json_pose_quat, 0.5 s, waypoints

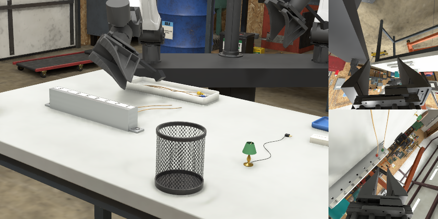R 649 -419 78, 94 -18 -31, 35 52 78, 22. L 270 68 109, 4 -62 -78, 97 21 -13, 75. Camera 1857 -494 389, -95 13 -30, 13 99 3
{"right": {"position": [0.649, -0.419, 0.078], "rotation": [0.546, 0.437, 0.679, 0.221], "gripper": 0.022}, "left": {"position": [0.270, 0.068, 0.109], "rotation": [0.217, 0.575, 0.748, -0.250], "gripper": 0.075}}

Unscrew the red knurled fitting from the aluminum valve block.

{"right": {"position": [0.676, -0.432, 0.045], "rotation": [0.543, 0.494, 0.643, 0.216]}, "left": {"position": [0.269, 0.068, 0.109]}}
